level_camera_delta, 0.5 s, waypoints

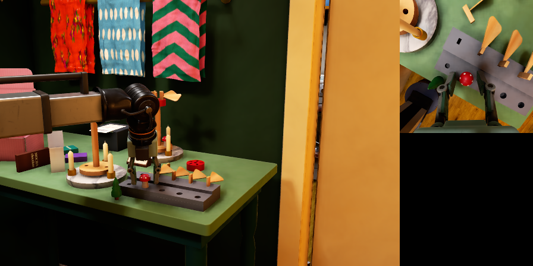R -144 372 1035, -3 94 34, 100 0 8, 45. Base. Camera 426, 0 24 97, 100 0 0

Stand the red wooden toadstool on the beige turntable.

R500502500500500500478 B500500500
